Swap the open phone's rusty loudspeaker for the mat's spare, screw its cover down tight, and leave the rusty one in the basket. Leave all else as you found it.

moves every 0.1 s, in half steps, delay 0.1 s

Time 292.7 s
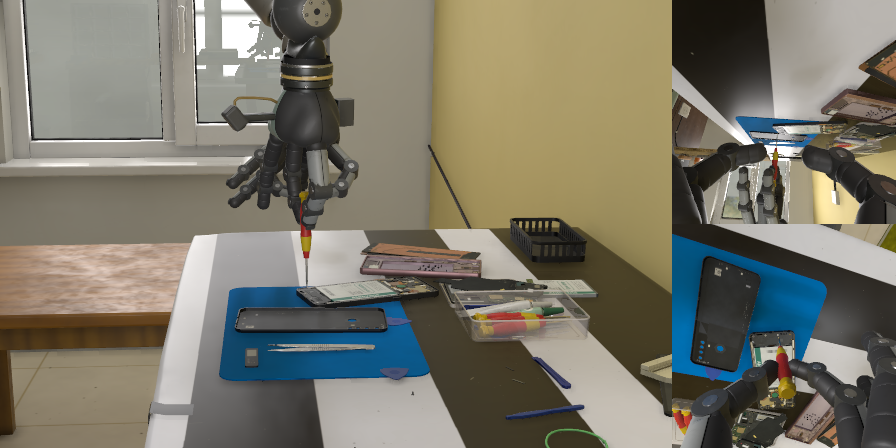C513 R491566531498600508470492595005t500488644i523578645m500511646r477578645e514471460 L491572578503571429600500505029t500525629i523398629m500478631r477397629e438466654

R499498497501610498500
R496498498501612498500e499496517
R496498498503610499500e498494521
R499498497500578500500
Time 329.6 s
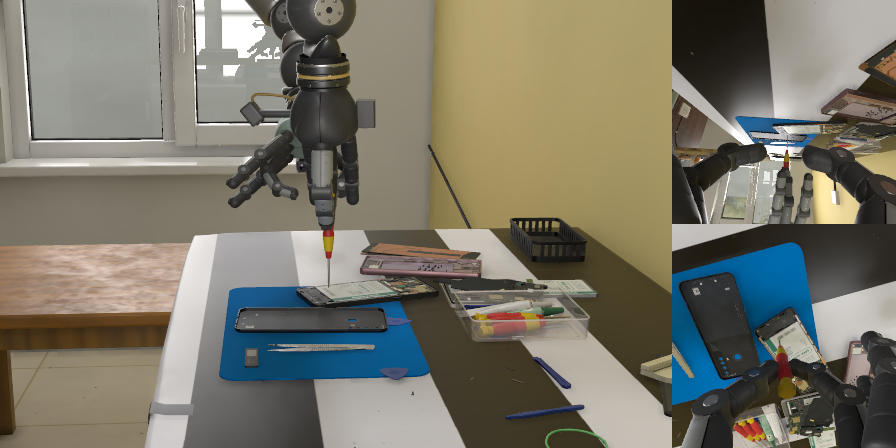C513 R496565529504600509520491598005t500487644i523578645m500511646r477578645e514474456 L491572578503571429600500505029t500525629i523398629m500478631r477397629e438466654

R477502488500604500500e502476531 Le498506499
R486502492500572500500e498498519
R493500495500530500500
hold
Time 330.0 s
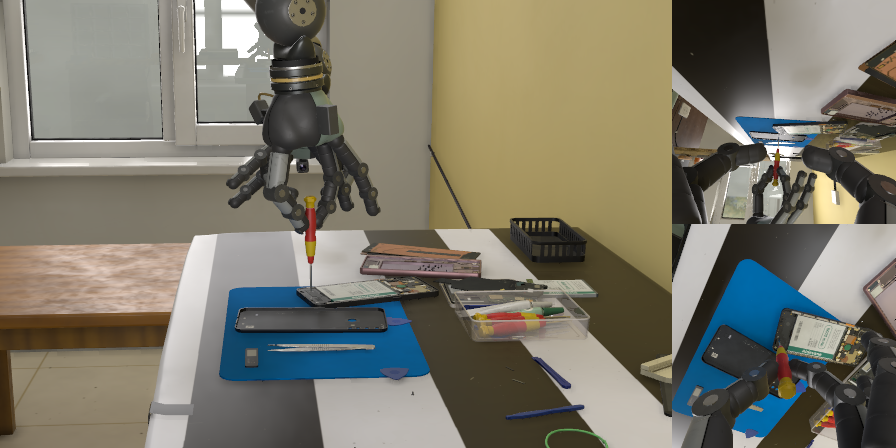C513 R492566526508600504578491562005t500487644i523578645m500511646r477578645e514469461 L491572579503571429600500505029t500525629i523398629m500478631r477397629e438466654

hold
R499504497e502494501
R499508497e502494501
R499508497e501492503
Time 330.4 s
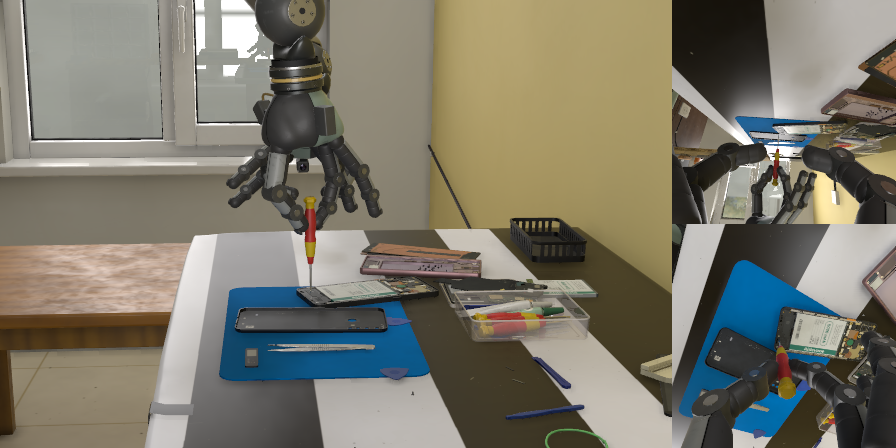C513 R492567526508600504580491560005t500487644i523578645m500511646r477578645e514469462 L491572578503571429600500505029t500525629i523398629m500478631r477397629e438466654

R499508497e501486509
R499504497500502500500
hold
R499504497
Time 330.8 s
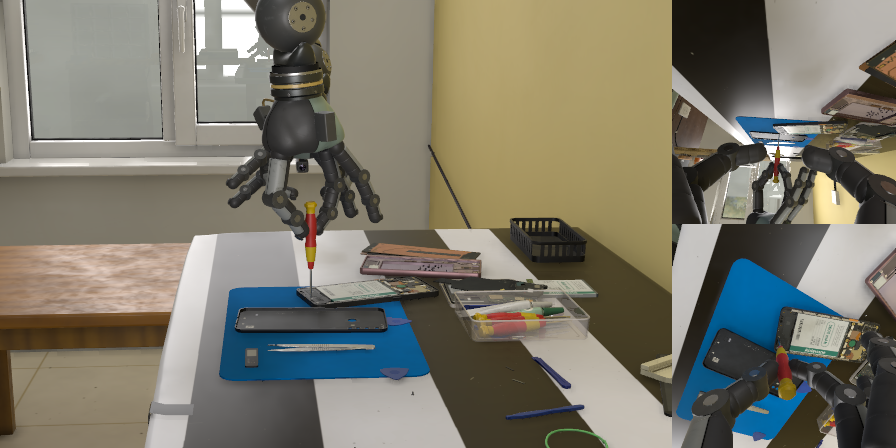C513 R492568526508600504580491560005t500487644i523578645m500510646r477578645e515467463 L491572578504571429600500505029t500525629i523398629m500478631r477397629e438466654

hold
R499504497501492498500
R499504497500452500500
R500504496500408500500e504480486
